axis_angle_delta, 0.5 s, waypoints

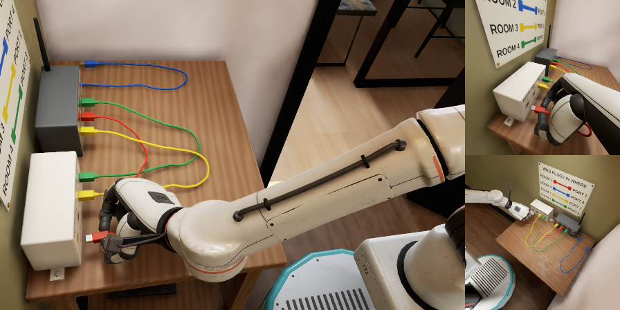R 722 -148 42, 49 0 -87, 5 -100 3, 2, tips 24 50 154, 26 81 157, 9 64 88, -15 61 79, -32 60 72. Base. Camera 673 212 717, -25 -60 -76, -96 21 16

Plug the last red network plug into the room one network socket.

position: 0.6 -0.1 0.5; rotation: 0.48 -0.74 -0.47 3.5; gripper: 0.0; thumb: 0.1 0.7 -0.3; index: 0.1 -0.8 -0.4; middle: 0.0 0.0 0.0; ring: 0.0 0.0 -0.1; little: 0.1 0.0 0.0
base: 0.0 0.0 0.0
